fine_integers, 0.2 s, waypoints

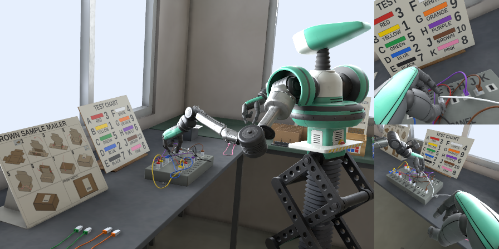R 345 82 201, -35 35 -87, 69 72 1, 10, tips 15 29 124, 15 64 125, 7 43 74, -10 41 66, -21 39 60. L 438 466 87, 15 -22 -96, -81 -59 1, 11, tips 15 -28 124, 15 -65 125, 7 -43 72, -10 -41 63, -21 -39 59. Base. Camera -1125 1715 635, 75 -63 -21, -64 -77 6
34502,8240,20091,-9781,-24581,-2795,959,1480,2929,12438,1526,6435,12548,653,4340,7380,-961,4056,6584,-2097,3866,5980,43751,46603,8699,26697,-13529,3602,1108,1514,-2796,12410,1542,-6475,12525,658,-4333,7171,-989,-4075,6287,-2136,-3935,5890,0,0,0

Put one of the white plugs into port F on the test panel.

34500,8275,20043,-9782,-24577,-2790,945,1434,2886,12449,1483,6474,12544,648,4339,7388,-965,4061,6581,-2072,3859,5985,43594,46622,8888,27081,-13721,2628,894,1518,-2999,12414,1494,-6441,12518,658,-4338,7314,-989,-4106,6454,-2104,-3946,5914,3,3,1
